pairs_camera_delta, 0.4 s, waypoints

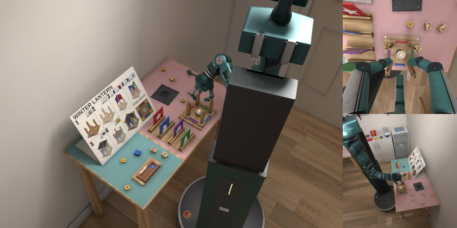R 148 -92 1753, -11 55 82, 89 -32 33, 45, tips 0 -30 152, 27 15 153, -27 15 152. Base. Camera 1469, 1 -63 -78

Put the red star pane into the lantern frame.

position x=-88 y=+18 z=-12 rotation rx=+10.7 ry=-19.5 rz=-17.0 thumb thumb_x=+0 thumb_y=+0 thumb_z=+0 index index_x=+0 index_y=+0 index_z=+0 middle middle_x=+0 middle_y=+0 middle_z=+0 | base forward=+0 left=+0 turn_left=+0.0
